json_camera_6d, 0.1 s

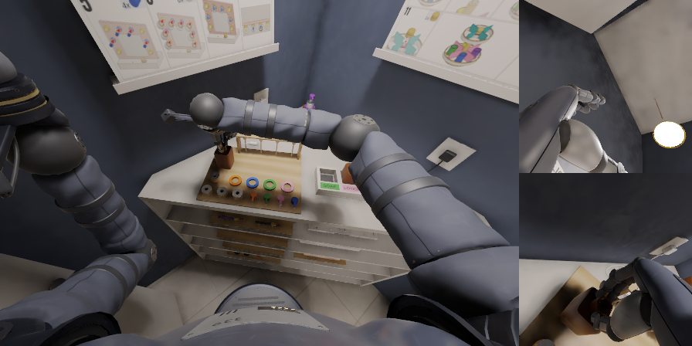R -126 -93 601, 0 62 78, 2 -78 62, 18, tips 16 29 124, 24 62 125, 6 61 126, -9 40 62, -21 39 56. L -232 -189 96, 62 -71 -33, 67 26 70, 96, tips 15 12 123, 21 -106 124, 4 -106 125, -13 -107 122, -28 -104 102. Camera 1393, 0 -62 -78
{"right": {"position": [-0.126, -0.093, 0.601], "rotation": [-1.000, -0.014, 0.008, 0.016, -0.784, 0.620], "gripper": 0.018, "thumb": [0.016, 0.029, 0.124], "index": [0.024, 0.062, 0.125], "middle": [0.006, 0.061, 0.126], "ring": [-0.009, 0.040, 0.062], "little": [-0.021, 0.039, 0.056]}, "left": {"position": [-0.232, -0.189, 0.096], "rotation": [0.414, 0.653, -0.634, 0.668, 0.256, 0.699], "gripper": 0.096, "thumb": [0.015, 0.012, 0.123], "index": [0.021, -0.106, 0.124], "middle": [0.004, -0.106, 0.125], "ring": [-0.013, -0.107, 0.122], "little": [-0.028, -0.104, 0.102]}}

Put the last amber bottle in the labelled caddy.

{"right": {"position": [-0.121, -0.100, 0.590], "rotation": [-1.000, -0.015, 0.008, 0.016, -0.784, 0.620], "gripper": 0.003, "thumb": [0.016, 0.039, 0.122], "index": [0.023, 0.057, 0.124], "middle": [0.006, 0.055, 0.123], "ring": [-0.010, 0.040, 0.059], "little": [-0.020, 0.040, 0.054]}, "left": {"position": [-0.232, -0.189, 0.096], "rotation": [0.414, 0.653, -0.634, 0.668, 0.256, 0.699], "gripper": 0.096, "thumb": [0.015, 0.012, 0.123], "index": [0.021, -0.106, 0.124], "middle": [0.004, -0.106, 0.125], "ring": [-0.013, -0.107, 0.122], "little": [-0.028, -0.104, 0.102]}}
